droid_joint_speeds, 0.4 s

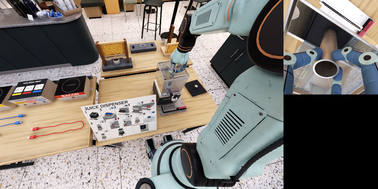R joints 11 7 104 3 59 166, 419 -79 306, 1 1 -100, -100 -3 -1, 29, tips 0 -25 146, 14 2 141, -16 25 145. Torso joints 247. Base. Camera 40 196 739, 50 -10 -86, -19 -98 0

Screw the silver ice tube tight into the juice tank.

[0.00, 0.00, 0.00, 0.00, 0.00, 0.03, 0.88, 0.000, -0.039, 0.021, 0.031, 0.001, 0.018, -0.017, 0.078, 0.032, 0.000, 0.000, 0.000, 0.000]
